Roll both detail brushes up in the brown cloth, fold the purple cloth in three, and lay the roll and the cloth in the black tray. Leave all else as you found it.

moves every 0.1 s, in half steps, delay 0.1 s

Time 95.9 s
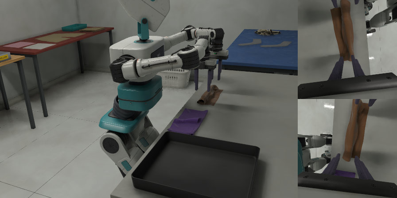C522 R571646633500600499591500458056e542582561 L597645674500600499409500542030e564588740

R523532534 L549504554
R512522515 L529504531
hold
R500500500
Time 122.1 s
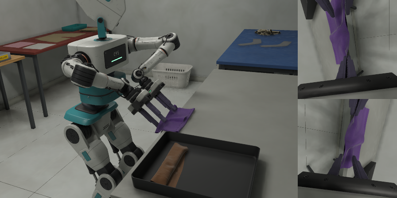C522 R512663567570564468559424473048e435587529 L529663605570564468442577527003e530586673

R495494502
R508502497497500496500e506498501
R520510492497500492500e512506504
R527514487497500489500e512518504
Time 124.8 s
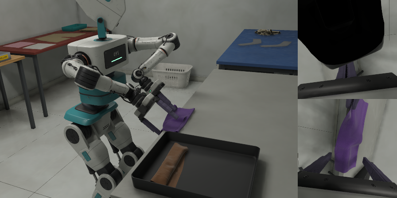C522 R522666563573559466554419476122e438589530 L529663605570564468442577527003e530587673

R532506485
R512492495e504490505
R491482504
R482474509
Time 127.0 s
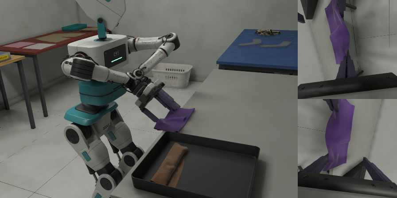C522 R522653563573560467554420475116e434580530 L529663605570564468442577527003e530587673

R489518503502500505460
R489518503502500505460
R488518505503500504479
R487520507503500504478
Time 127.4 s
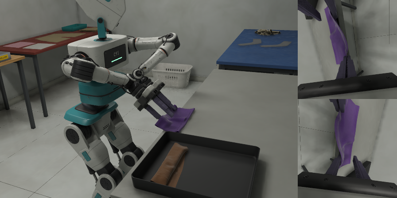C522 R520657564571563468557422474036e435582529 L529663605570564468442577527003e530587673

R487520507
R487518507499500502493
R487518504e506506501
R487518504500500500497e503508499
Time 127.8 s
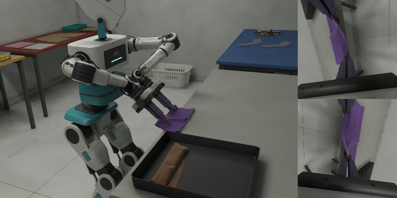C522 R517661565570564468559423473005e435584529 L529663605570564468442577527003e530587673

R491510504e504506502
R496504503500500500504
hold
R500502500500500500495
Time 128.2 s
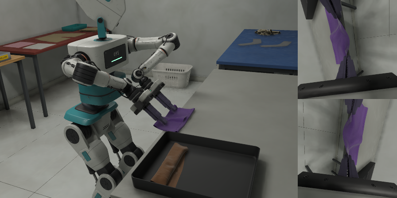C522 R515663566570564468558423474003e436585530 L529663605570564468442577527003e530586673

R501500498
hold
hold
hold
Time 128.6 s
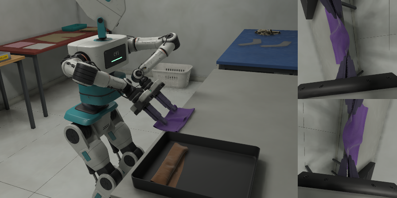C522 R515663566570564468558423474003e436585529 L529663605570564468442577527003e530587673

hold
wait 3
R518484491 L518478491
R535462484 L536454483
R540440483501500503500 L544434480501500503500
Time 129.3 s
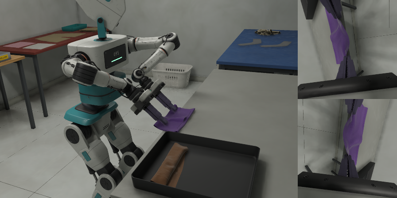C522 R517662565570564468558423474003e436584530 L530662604570564468442577527003e530585674

R538424483503500504500 L541420481e504450536
R532416485503500504500 L538410483501500503500e499446533
R524414488502500505500 L532408485502500505500e495450531
R521414490502500505500 L527408487502500505500e492454528
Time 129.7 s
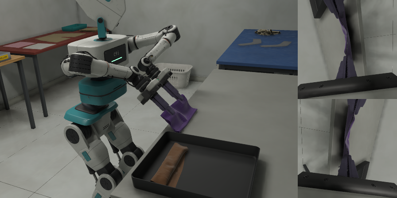C522 R525646562568566469560425472003e432574531 L540645600569566469440575528003e531575681

R520416492503500506500 L523410490503500508500
R515426492503500508500e488458514 L518420491503500508500
R510442494503500508500e493464514 L515436492503500506500
R505468498 L509464496
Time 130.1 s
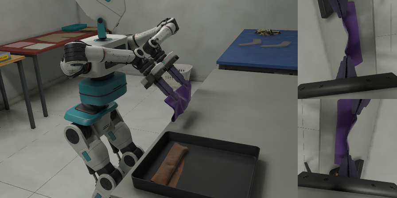C522 R529628560565570470564429471003e429564533 L545625597564571470436571529003e529566686

R503490499
L500500500500500500500
R500500500
hold
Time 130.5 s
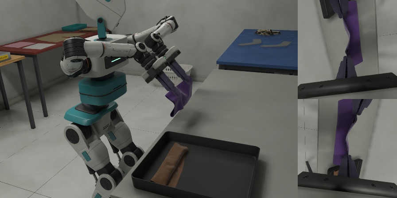C522 R530624560563572471565430470003e428562534 L546621597563572471435570530003e529564687

hold
hold
hold
hold
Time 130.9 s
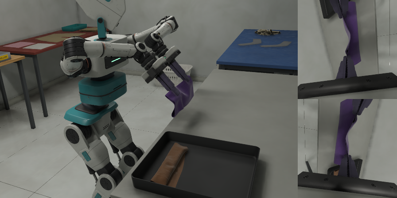C522 R530624560563572471565430470003e428562534 L546621597563572471435570530003e529564687

hold
hold
hold
hold
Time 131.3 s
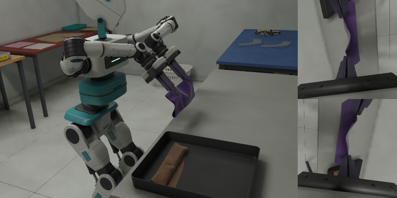C522 R530624560563572471565430470003e428562534 L546621597563572471435570530003e529564687

hold
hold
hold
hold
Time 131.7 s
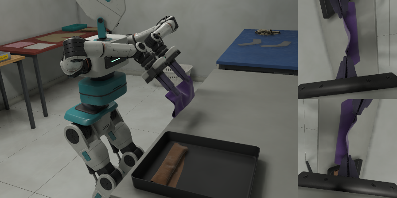C522 R530624560563572471565430470003e428562534 L546621597563572471435570530003e529564687

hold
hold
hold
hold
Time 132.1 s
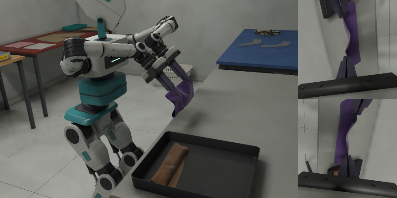C522 R530624560563572471565430470003e428562534 L546621597563572471435570530003e529564687

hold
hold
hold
B501500499
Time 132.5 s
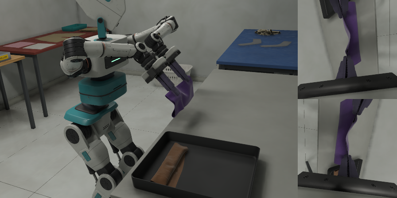C522 R530624560563572471565430470003e428562534 L546621597563572471435570530003e529564687

B507500493
B518500482
B531499469
R500504496 L505504496 B543498458
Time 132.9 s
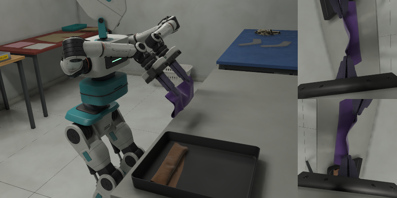C522 R530623556563571469564430469003e428562533 L547620593563571469436570531003e532564683

R500504496502500501500 B552498449
R500502496 L499502497 B558497442
B561496437
L499500497 B562496436
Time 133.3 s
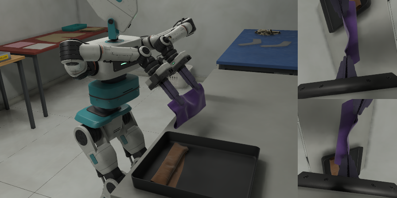C522 R532624528557572460559430459003e427562521 L554621562557572460441570541003e553565654

B560497439
B555497444
B548498451
B539498460
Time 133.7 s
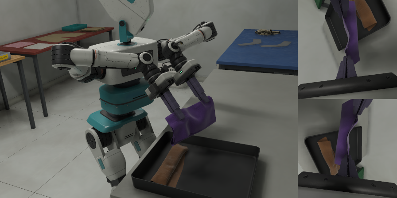C522 R528624495549572451550431449003e423562508 L556621524549572450450569551003e572565614

B528499472
R500498504 B515500484
R502498505 L500498504
hold
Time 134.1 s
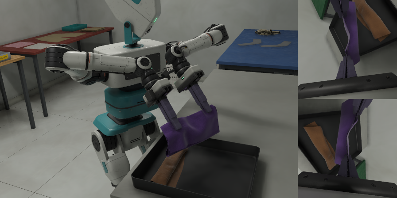C522 R523624479544572446545431444003e421562502 L554621505544572446455569556003e579565594

L501498503
hold
hold
hold
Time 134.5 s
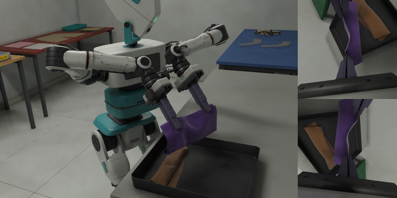C522 R523624480544572446545430444003e421562502 L554621506544572446455570556003e579565595

hold
hold
hold
hold
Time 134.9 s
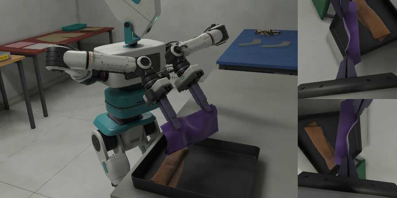C522 R523624480544572446545430444003e421562502 L555621506544572446455570556003e579565595

hold
hold
hold
hold
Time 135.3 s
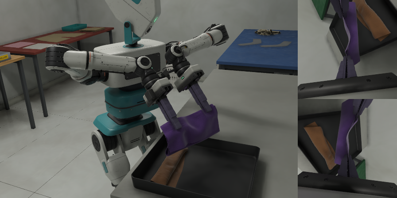C522 R523624480544572446545430444003e421562502 L555621506544572446455570556003e579565594

hold
R526500471500490500500 L518502473500488500500
R553502442500480500500 L536502447502474501500
R563504427502474501500 L544504437502468501500
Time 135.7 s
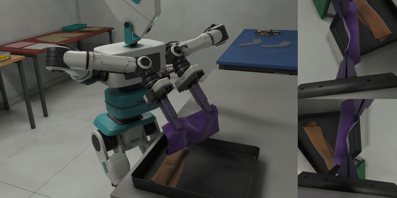C522 R526624478545572447547430446003e422563501 L556621504546572447453570554003e578565593

R565502426500472500500 L543502439500468500500
R567500427500474500500 L543500439498470499500
R565502426500474500500 L544502437498470499500
R563502429499474497500 L545508442500472500500
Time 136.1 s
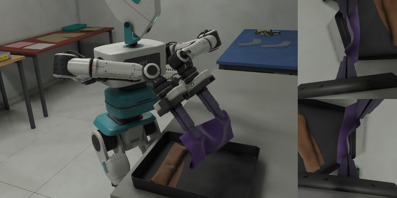C522 R540625462553573458558432455003e429569498 L566621490556573461440568542003e566569581

R558502435499476497500 L545514447499478502500
R558506440500480500500 L544526458499486502500
R560514445499484502500 L545542469499492502500
R558528453499488502500 L534556482501498503500
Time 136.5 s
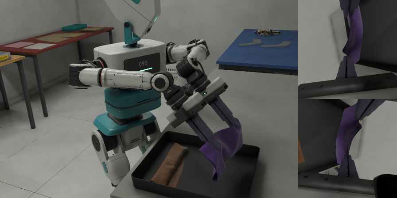C522 R553625447560573469565432465003e443578497 L575625479561574472433567532003e552578571

R551554466501492503500 L501566498503500508500e504524497
R532574483501498507500 L466570514503500511500
R487578507503500511500 L442564526503500511500
R448572523505500512500 L432556532504500509500
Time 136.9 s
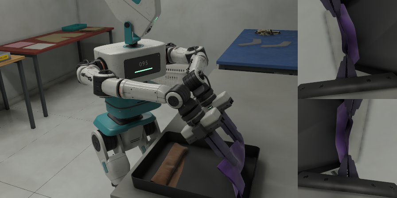C522 R563636440560576473569435469003e461588501 L576639478557578474429563532003e552584570

R425564531504500509500e416494470 L429552533503500506500
R425558536503500506500 L433554530
R430554536 L441552528500498500500
R438550533500498500500 L447546524499500497500
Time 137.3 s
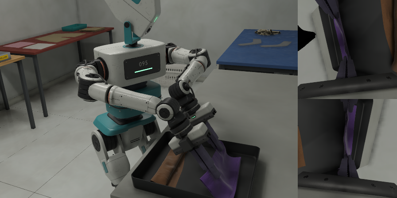C522 R549651445554580475573440467003e446588496 L561651485554580475427559533003e555587570

R449538525499498497500 L456536520499500497500
R467524517499498497517 L473522513499500497517
R490508506 L493508505
R504496500500500500521 L505498498500500500521
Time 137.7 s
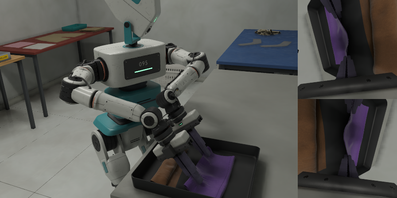C522 R538659451556579474572438468003e432589494 L552659489556579474428562532003e553590569

hold
hold
hold
hold
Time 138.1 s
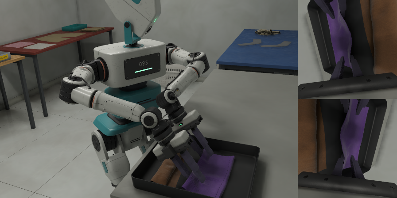C522 R538659451556579474572438468024e432589494 L552659489556579474428562532024e553590569

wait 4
L497500501
hold
hold
hold
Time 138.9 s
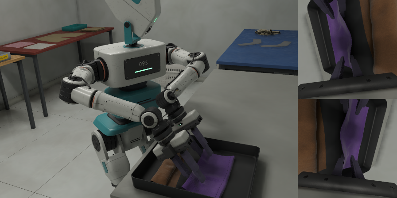C522 R539659451556579474572438468024e432589494 L552659489556579474428562532024e553590569

R474492511 L477490510e492486498
R448482523500500500536 L453476521502500501536e484476496
R439458527501500503500 L450450524503500504500
R444440525503500506500 L459432519504500509500
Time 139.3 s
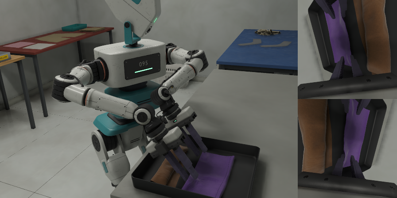C522 R531656454556579474572438468024e426587494 L545655492555579475428561533024e552588569

R460422520506500510500 L472420515505498512500
R472412515509500514500 L477414510505498512500
R478408511508498515500e508452511 L479414510505500512500
R481414510506498514500e512452511 L482420509505500512500
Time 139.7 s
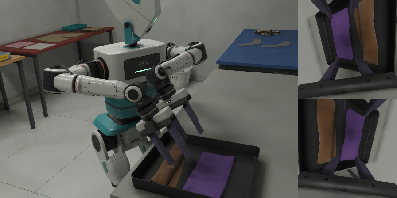C522 R523638458550584478576446465060e418580496 L539637495549584478423554534060e551579570

R485426508505500512500 L485432508504500509500
R487444507504500509500 L487450504503500506500
R492470503 L493474501503500504500
L500492500
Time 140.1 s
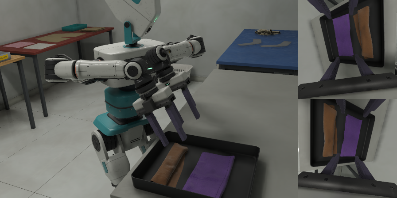C522 R519623460543588481580453464060e420571498 L536624497543588480420547536060e549572572

hold
hold
L500500500
hold
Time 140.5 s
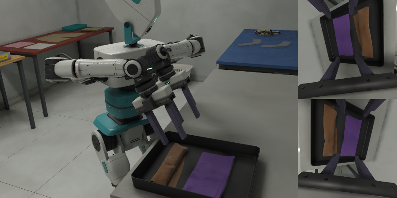C522 R519623459543588481580453464060e420571498 L536623497543588481420547536060e549572572

hold
hold
hold
hold
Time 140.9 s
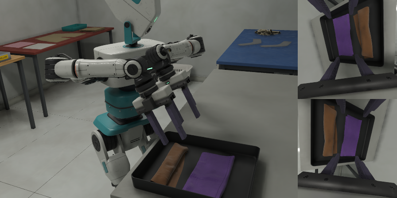C522 R519623459543588481580453464060e420571498 L536623497543588481420547536060e549572572

done
